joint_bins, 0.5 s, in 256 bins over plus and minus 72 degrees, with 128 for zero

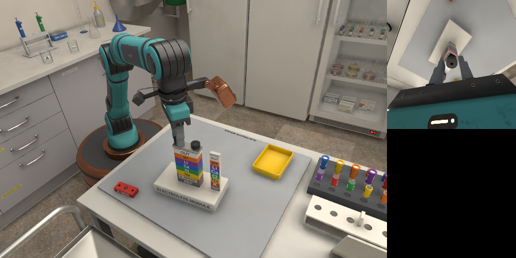R joints 1 30 48 0 102 -79, 929 -14 199, -1 0 -100, -98 20 1, 33. Camera 1478 -254 649, -72 38 -58, 50 86 -7

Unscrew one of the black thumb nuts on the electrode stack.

128 128 128 128 128 229 77
